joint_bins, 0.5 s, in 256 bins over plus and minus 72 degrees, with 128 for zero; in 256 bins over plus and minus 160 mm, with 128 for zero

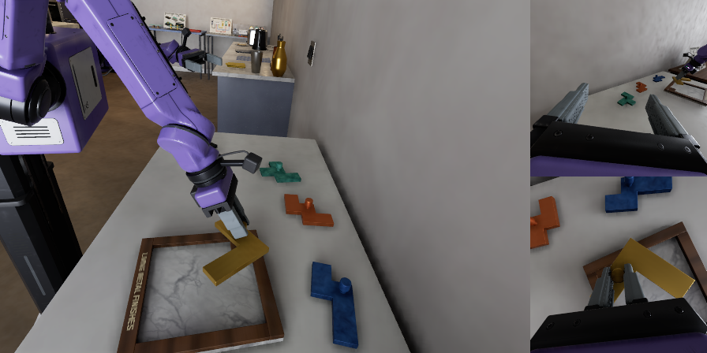R joints 160 15 -26 123 22 -7 148, 467 -444 109, 44 -13 -89, -29 -96 -1, 21. L joints 138 111 48 128 -28 -39 122, 474 267 288, 63 -78 -7, -78 -61 -15, 94. Torso joints 745. Base. Camera 373 -857 482, 27 82 -51, 96 -26 9

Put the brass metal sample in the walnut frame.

101 116 116 113 178 124 131 1 128 128 128 128 128 128 128 255 129 128 128 128
